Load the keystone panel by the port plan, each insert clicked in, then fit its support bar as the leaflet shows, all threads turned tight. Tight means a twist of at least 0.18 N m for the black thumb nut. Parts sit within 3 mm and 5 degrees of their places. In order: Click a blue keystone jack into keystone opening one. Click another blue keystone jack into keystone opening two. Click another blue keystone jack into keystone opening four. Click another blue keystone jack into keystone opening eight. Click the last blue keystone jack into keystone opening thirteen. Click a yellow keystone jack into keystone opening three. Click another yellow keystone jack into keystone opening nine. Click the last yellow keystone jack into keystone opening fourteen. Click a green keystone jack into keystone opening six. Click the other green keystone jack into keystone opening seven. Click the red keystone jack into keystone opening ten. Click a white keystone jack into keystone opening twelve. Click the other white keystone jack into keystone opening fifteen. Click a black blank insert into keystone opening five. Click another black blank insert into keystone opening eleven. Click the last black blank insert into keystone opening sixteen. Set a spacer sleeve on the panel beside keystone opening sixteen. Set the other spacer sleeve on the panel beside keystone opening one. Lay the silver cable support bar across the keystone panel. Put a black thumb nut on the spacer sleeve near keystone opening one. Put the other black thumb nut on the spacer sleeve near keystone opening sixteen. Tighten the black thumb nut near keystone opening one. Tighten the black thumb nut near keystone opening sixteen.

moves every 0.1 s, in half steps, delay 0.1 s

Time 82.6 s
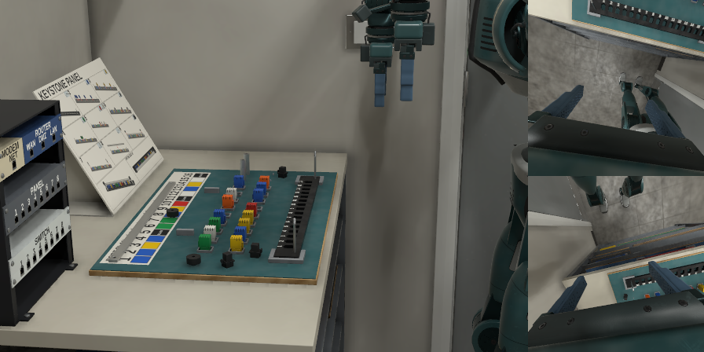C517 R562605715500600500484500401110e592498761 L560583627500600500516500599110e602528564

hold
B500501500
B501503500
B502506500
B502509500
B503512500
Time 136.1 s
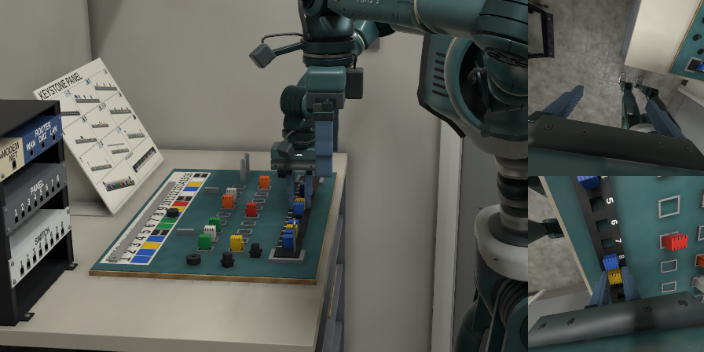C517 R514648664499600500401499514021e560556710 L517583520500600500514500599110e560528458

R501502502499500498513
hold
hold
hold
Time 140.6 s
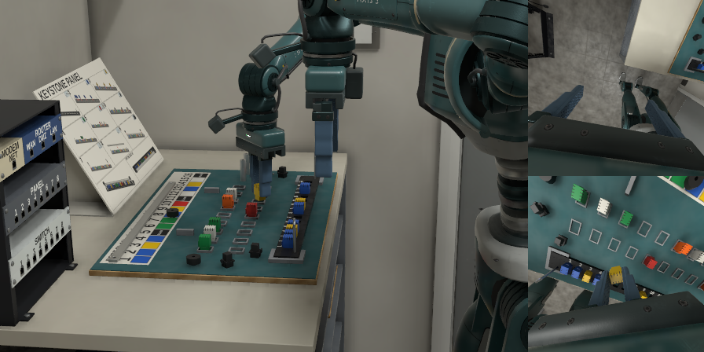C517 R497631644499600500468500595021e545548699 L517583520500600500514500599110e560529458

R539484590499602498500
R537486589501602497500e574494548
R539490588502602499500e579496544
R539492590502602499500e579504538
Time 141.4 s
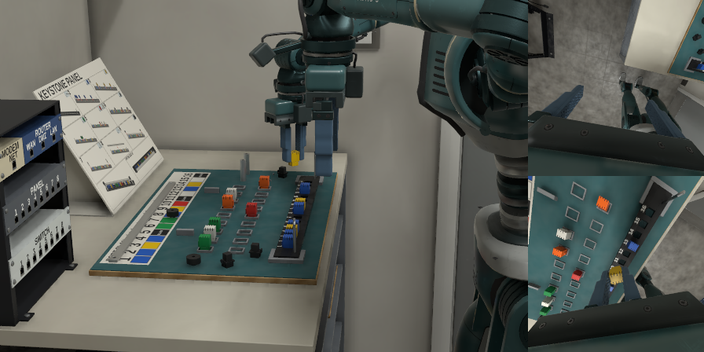C517 R513628684499600500594501535021e580551717 L517583520500600500514500599110e560528458

R527556565499576498500
R518566543502550499500
R508560518503522501500
R501542504
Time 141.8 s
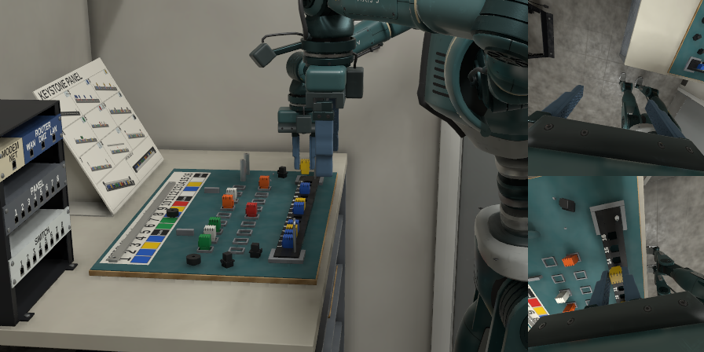C517 R518640696499600500599501487021e584555718 L517583520500600500514500599110e560528458

R499518498500500500500
hold
hold
R500504500
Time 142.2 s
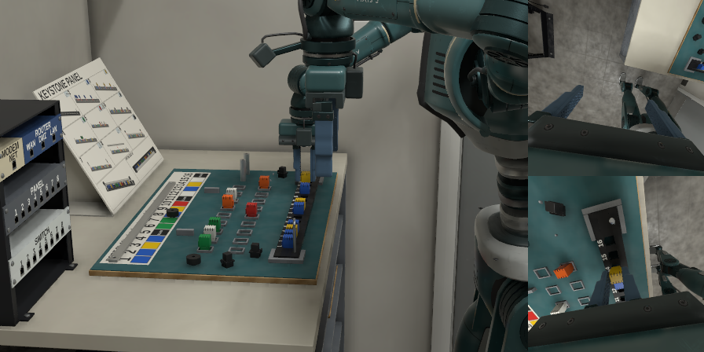C517 R518643696499600501599501486021e583555718 L517583520500600500514500599110e560528458

R500512500
R500518500
R500520500
R500526500
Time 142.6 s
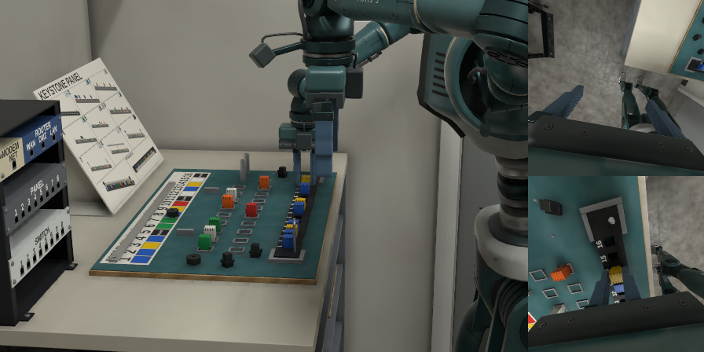C517 R518647696499600500599501486021e581556717 L517583520500600500514500599110e560528458

R500532500
R500524500
hold
R500512500
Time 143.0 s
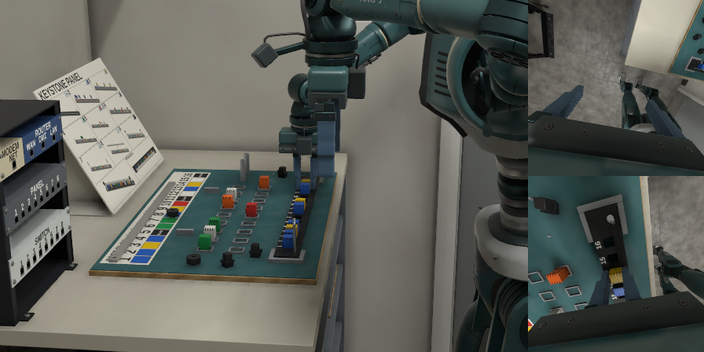C517 R518648696499600501599501486021e580556717 L517583519500600500514500599110e560528458

R500504500
R500502500
hold
hold
hold
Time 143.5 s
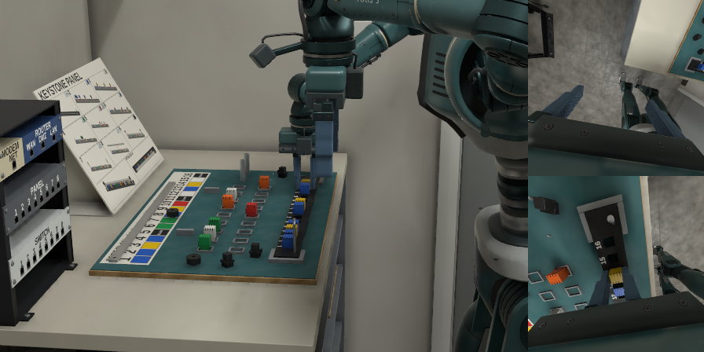C517 R518648696499600501599501486021e581556717 L517583520500600500514500599110e560528458

R500502500500500500514
hold
hold
hold
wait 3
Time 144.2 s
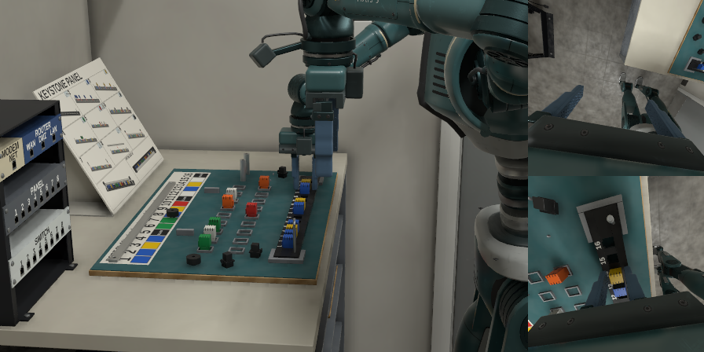C517 R518648696499600501599501486035e581556717 L517583520500600500514500599110e560528458

hold
R500478500
R500440500
R486420481
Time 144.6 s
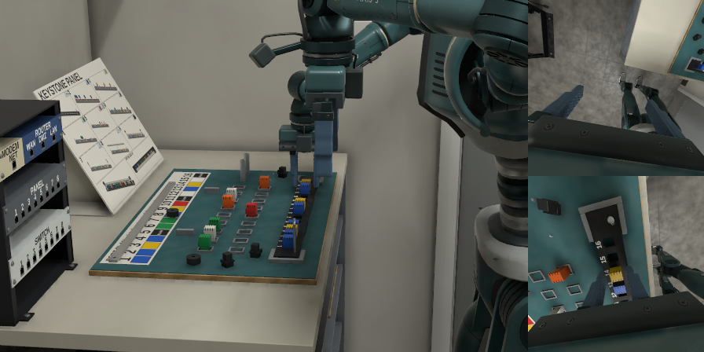C517 R518642696499600501599501486035e583555718 L517583520500600500514500599110e560528458

R461428451
R438454423
R425486408
R421512403
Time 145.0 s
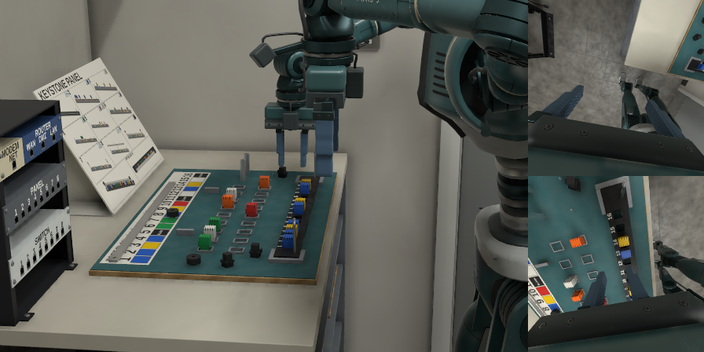C517 R507632681499600501599501486035e570552714 L517583520500600500514500599110e560528458

R420522401e386500446
R420524401e391502436
R420526401e397510426
R420526401
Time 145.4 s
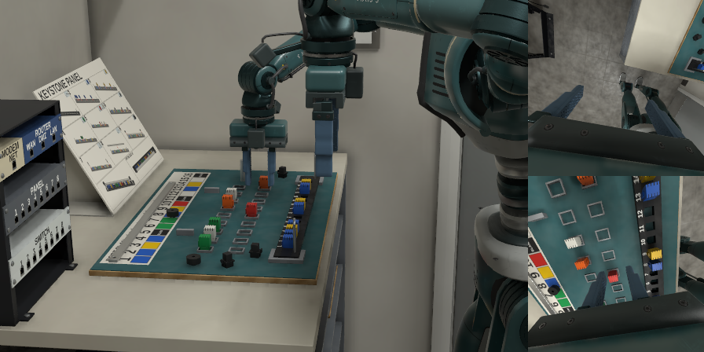C517 R490637660500600501599500486035e546553700 L517583520500600500514500599110e560528458

R419522402
R427518410
R440510425
R459504450
